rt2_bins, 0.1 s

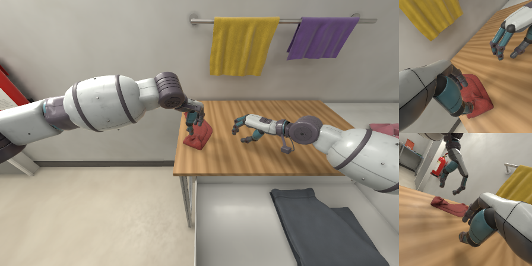R 722 -188 220, 32 35 -88, 59 66 47, 30, tips 21 33 153, 30 83 155, 6 84 154. L 740 20 257, 1 -1 -100, -90 44 -1, 49, tips 21 -23 153, 30 -92 154, 6 -93 154. Base. Head 0 42. Camera 237 -1 673, 74 0 -67, 0 -100 0

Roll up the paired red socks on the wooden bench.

0 128 128 128 128 128 128 189 128 128 128 128 128 128 128 128 128 124 130 124 126 123 128 174 129 122 126 128 132 127 128 130 127 128 128 128 128 128
